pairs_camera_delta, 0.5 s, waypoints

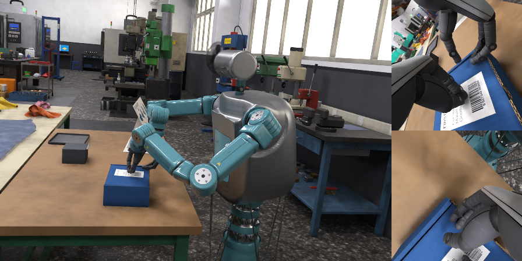R -227 139 1592, -74 67 4, 66 71 24, 19, tips 15 29 124, 21 65 125, 4 60 124. L -257 160 1519, -24 93 28, 33 35 -87, 0, tips 11 -44 123, 21 -48 125, 4 -52 126. Base. Camera 577, 9 -98 -20

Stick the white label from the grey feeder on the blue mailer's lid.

R: position x=-1 y=+5 z=+1 rotation rx=+0.3 ry=+0.1 rz=+0.5 grip=+8 thumb thumb_x=+0 thumb_y=+0 thumb_z=+0 index index_x=+0 index_y=+0 index_z=+0 middle middle_x=-1 middle_y=+17 middle_z=+4 | L: position x=+26 y=+5 z=+3 rotation rx=-3.2 ry=+0.3 rz=-3.3 thumb thumb_x=+3 thumb_y=+6 thumb_z=+1 index index_x=+0 index_y=-8 index_z=+1 middle middle_x=+1 middle_y=-4 middle_z=-1 | base forward=+0 left=+0 turn_left=+0.0
